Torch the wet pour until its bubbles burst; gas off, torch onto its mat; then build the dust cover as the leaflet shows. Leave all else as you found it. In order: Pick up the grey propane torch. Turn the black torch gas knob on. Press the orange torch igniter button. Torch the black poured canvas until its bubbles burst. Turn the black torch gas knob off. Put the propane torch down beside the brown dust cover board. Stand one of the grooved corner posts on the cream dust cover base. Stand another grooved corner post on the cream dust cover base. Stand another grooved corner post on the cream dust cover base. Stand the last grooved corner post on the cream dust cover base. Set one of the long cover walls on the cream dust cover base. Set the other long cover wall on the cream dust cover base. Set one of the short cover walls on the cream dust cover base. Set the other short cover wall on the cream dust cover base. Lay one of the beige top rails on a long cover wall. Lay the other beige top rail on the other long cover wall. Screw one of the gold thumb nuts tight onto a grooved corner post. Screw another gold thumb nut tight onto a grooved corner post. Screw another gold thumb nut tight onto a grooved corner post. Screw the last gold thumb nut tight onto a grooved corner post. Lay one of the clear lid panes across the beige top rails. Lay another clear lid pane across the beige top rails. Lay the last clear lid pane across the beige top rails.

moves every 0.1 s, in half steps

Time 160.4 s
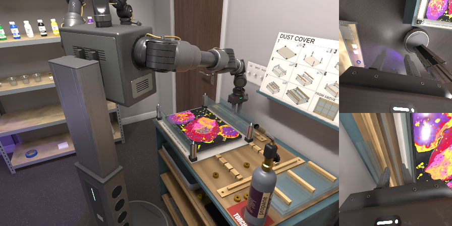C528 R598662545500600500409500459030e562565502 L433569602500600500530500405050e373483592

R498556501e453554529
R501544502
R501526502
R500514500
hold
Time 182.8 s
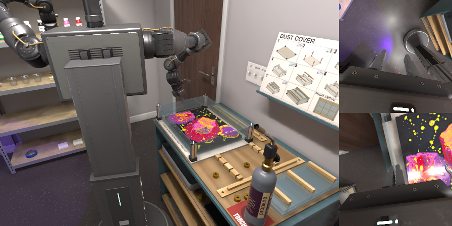C528 R519662588531594513541500409004e542555572 L337569566500600500588500453050e301483517

R500502500e503506497
Re503506497
hold
hold
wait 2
R497498499
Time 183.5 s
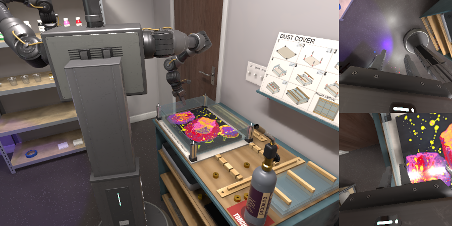C528 R520662588531594513541500409022e543556571 L337569566500600500588500453050e301483517

R497492499
R493476498
R490460495
R490442495500504500500
R498434494501512502510
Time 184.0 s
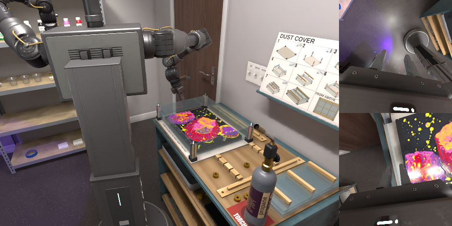C528 R518654588531594513540500408022e543552571 L337569566500600500588500453050e301483517

R520444491498526505500
R548464486496538508500e550466466
R581486479498550511500
R604500469498558513500
R618506462500564513500
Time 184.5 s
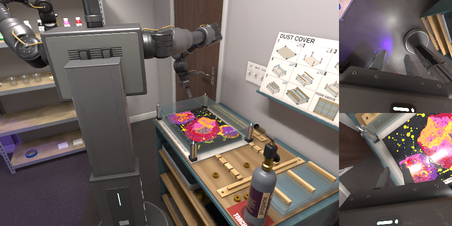C528 R533646583526597501504500400032e558545559 L337569566500600500588500453050e301483517

R621504459503564514500
R621504457503562514500
R621504459505564513500
R620504461506562513500
R620506461508562510500
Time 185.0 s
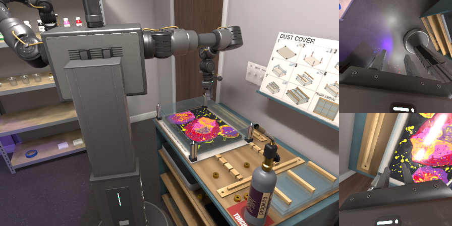C528 R565647572511599493448500415032e577546531 L337569566500600500588500453050e301483517

R621506463510562509500
R619508464511562509500
R612516464511556507500
R598528466508546506500
R575548472505530502500
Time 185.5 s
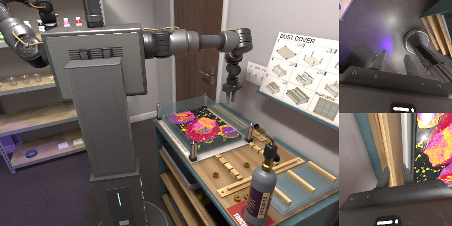C528 R595651563500600498412499452032e582546515 L337569566500600500588500453050e301483517

R556562477504518501500
R534560482
R521550487
R508530493
R502514495
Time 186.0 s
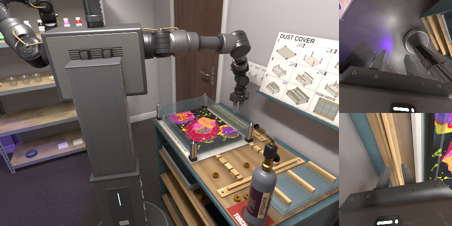C528 R604665558500600500409500459032e581550520 L337569566500600500588500453050e301483517

hold
hold
hold
hold
hold
R500508500
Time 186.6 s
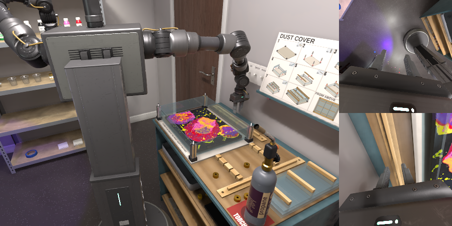C528 R604665558500600500409500459032e581551520 L337569566500600500588500453050e301483517

R500518500
R498538501
R498554501
R500558500
R500550500
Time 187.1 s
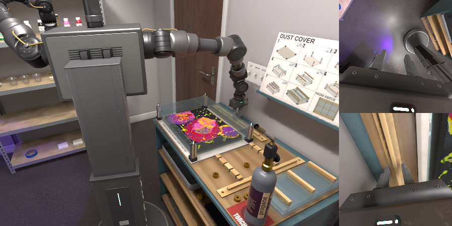C528 R604676558500600500409500459032e578557527 L337569566500600500588500453050e301483517

R500532500
R499514498
R499504498
hold
hold
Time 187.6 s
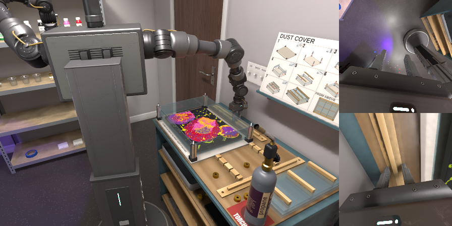C528 R604680558500600500409500459032e576561529 L337569566500600500588500453050e301483517

R501498502500500500474
hold
R500500500
hold
hold
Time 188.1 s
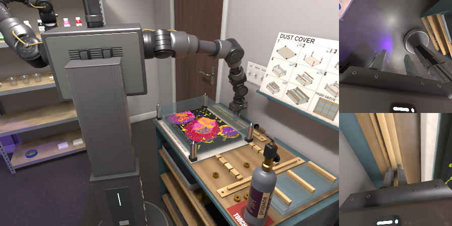C528 R604680558500600500409500459011e576561529 L337569566500600500588500453050e301483517

hold
R500498500
R500494500
R495478504
R487460511
R474434524
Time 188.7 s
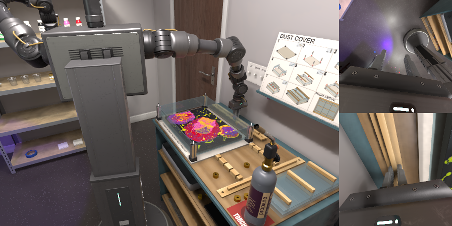C528 R603676560500600500409500459011e578557527 L337569566500600500588500453050e301483517

R461410534
R452394544
R445390550
R436394554
R428404554
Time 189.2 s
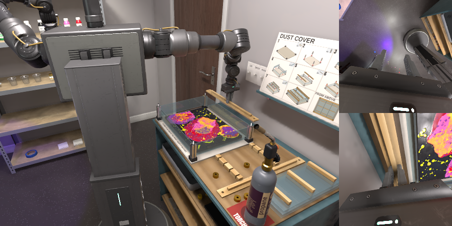C528 R590650571500600500409500459011e581547520 L337569566500600500588500453050e301483517

R411422556
R397440556
R388454555
R388464551
R405472543
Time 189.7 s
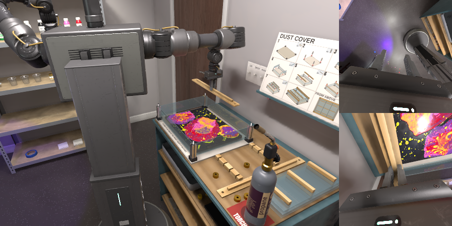C528 R564635585500600500409500460011e578545530 L337569566500600500588500453050e301483517

R428478531
R458488519
R481494506
R494498502500500500500
hold
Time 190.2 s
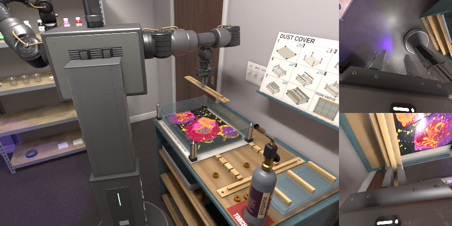C528 R553632589500600500409500459011e575544537 L337569566500600500588500453050e301483517

hold
hold
hold
B500500494
B500500484
